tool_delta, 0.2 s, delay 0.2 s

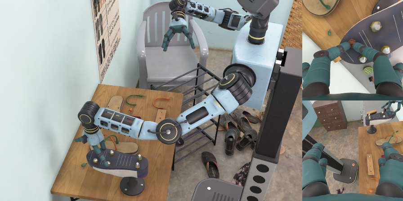R 128 923 1419, -1 51 -86, -97 19 13, 112, tips 19 -66 131, 19 66 131, -19 66 131, -19 -66 131. L -228 1155 982, 0 100 0, 73 0 -68, 4, tips 18 7 131, 19 -13 131, -19 -94 113, -19 94 113. Base. Camera 1341, 0 66 75, 100 0 0

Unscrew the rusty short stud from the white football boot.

R500501500500500500500 L500502504500500478496t500496499i500504499m500500500r500500500 B500500500
